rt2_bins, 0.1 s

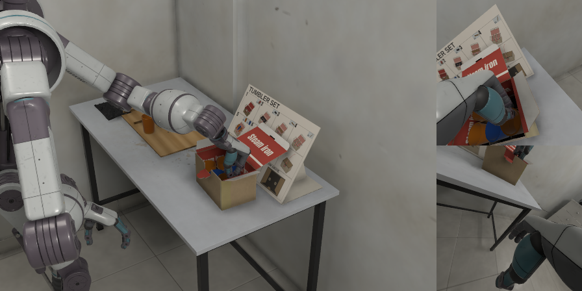R 170 -189 685, 0 1 -100, 91 -42 0, 97, tips 22 -1 153, 30 117 154, 6 117 154. L 627 -214 835, -14 -1 -99, -96 -25 13, 0, tips 21 -46 153, 25 -63 154, 9 -56 79. Base. Camera -42 -1665 1926, 33 79 -52, 92 -40 -1

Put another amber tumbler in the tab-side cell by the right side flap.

0 128 128 128 128 128 128 46 128 128 128 128 128 128 128 128 128 128 128 123 128 128 128 255 128 128 128 128 128 128 128 128 128 128 128 128
